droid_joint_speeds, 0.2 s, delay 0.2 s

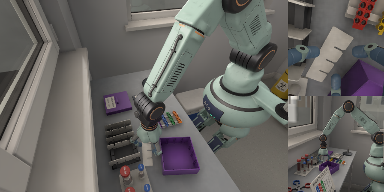R joints -11 36 106 -3 31 -150, 451 94 21, -2 -1 -100, -96 27 2, 58, tips 0 -37 139, 32 18 139, -32 18 138. Torso joints 269. Base. Camera 565 369 595, -23 -68 -69, -95 32 -1

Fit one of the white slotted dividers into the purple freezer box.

[0.00, 0.05, -0.01, -0.01, -0.03, 0.01, 0.59, 0.000, 0.000, 0.000, 0.000, 0.000, 0.000, 0.000, 0.000, 0.000, 0.000, 0.000, 0.000, 0.00]
